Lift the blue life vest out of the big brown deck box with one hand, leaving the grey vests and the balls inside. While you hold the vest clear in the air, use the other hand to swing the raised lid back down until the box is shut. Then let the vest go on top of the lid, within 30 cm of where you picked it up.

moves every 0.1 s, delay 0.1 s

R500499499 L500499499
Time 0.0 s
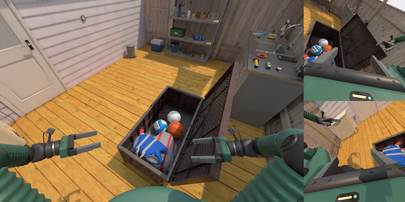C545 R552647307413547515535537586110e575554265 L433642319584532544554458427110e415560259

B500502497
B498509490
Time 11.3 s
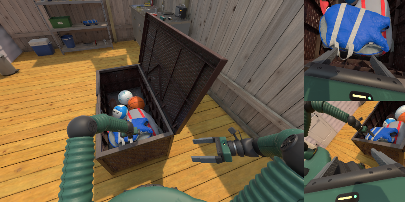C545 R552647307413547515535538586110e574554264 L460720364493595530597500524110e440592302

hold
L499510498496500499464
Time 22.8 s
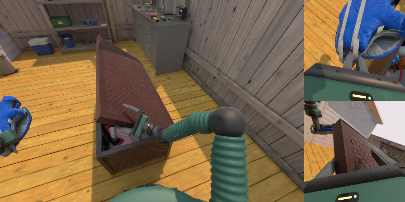C545 R453636346409494541534432564110e554576299 L336636310452577542566500575012e419553228

R477544491503497489500
R479546491503496489500
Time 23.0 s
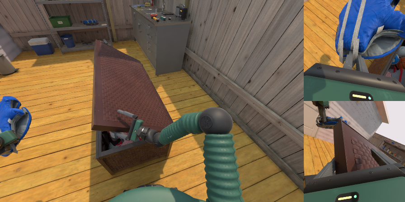C545 R448643345408498540529428563110e551579301 L337636310452577542566500575012e419553228

R481547492503496489500
R483548493503497489500
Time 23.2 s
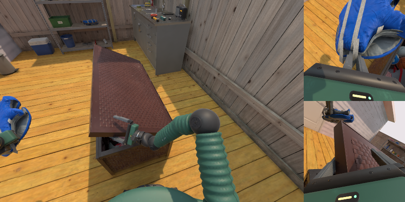C545 R441657341407506538520423561110e542587305 L337636310452577542566500575012e419553227

R485548494503497488500
R487549495502497489500
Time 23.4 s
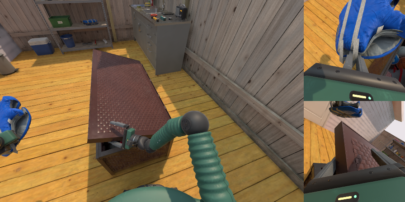C545 R436668339408513536512420559110e536593306 L337636310452577542566500575012e420553227

R490548496502497489500
R493545497502497489500
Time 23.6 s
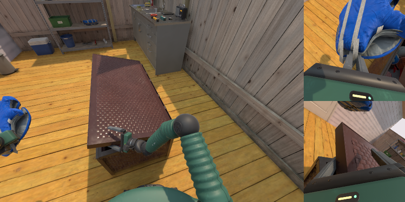C545 R432680337408520534504418557110e531599307 L337636310452577542566500575012e420553227

R497534496502498491500
R501524495501498493500
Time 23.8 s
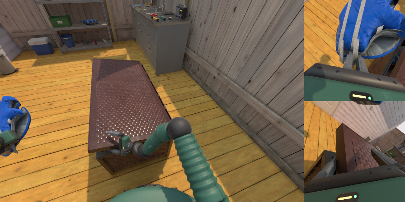C545 R430689336409525533498417556110e529602307 L337636310452577542566500575012e420553227

R503515493501499494500
R504512490501500494500
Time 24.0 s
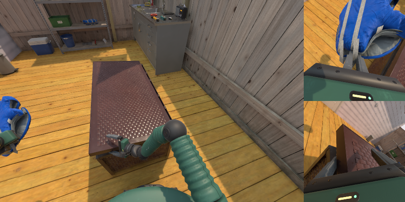C545 R429696335410529533493416554110e526606307 L337636310452577542566500575012e420553227

R504508491501500495500
R503505495500500496500
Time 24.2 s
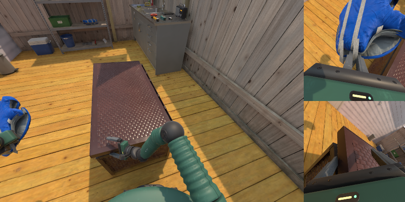C545 R429701332412533533488416553110e522607306 L337636310452577542566500575012e419553227

R503502498
R503500500500500499500
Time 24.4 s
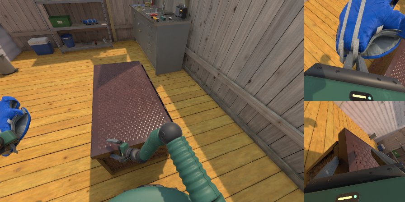C545 R429703331412535533486416552110e522608306 L337636310452577542566500575012e419553227

R502498500501501499500
R502498501501501499500
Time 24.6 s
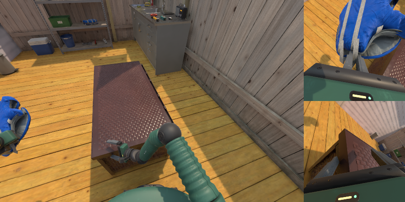C545 R429705330413536532485416553110e521609306 L337636310452577542566500575012e419553227

R502498501
R502499501500500500500
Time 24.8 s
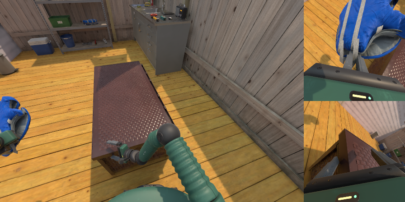C545 R429707330413537533484416552110e520609305 L337636310452577542566500575012e419553227

R502498501
R502499500501500500500
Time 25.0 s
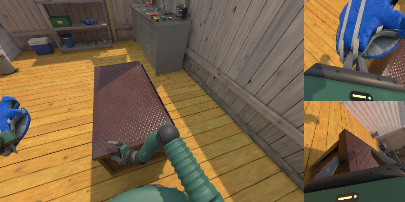C545 R429708330414538533483416552110e519610305 L337636310452577542566500575012e419553227

R503501496500501499500
R505503491500501499500
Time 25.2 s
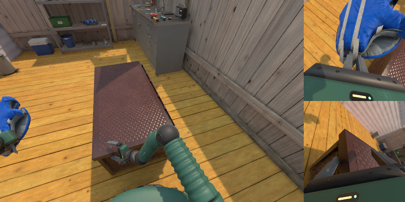C545 R429709331414538533483416551110e518610306 L336636310452577542566500575012e419553227

R506504484
R506503483
